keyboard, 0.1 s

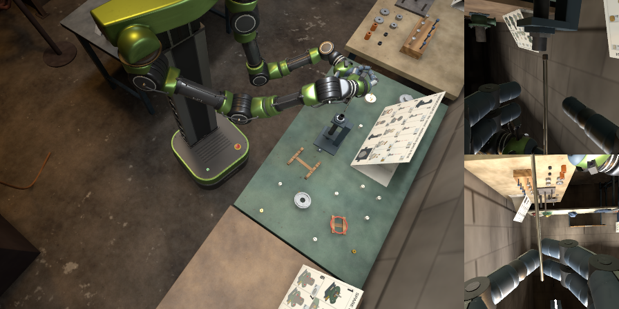R 495 844 703, 58 30 75, -80 5 60, 0, tips 0 -9 145, 12 7 146, -12 7 146. L 485 1027 758, -10 1 -100, 99 -3 -10, 40, tips 0 29 145, 12 -28 146, -12 -28 146. Base. Camera 2042, -2 92 40, 100 2 0

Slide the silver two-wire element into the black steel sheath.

R> a4 r2 s7 i2 e1 l1
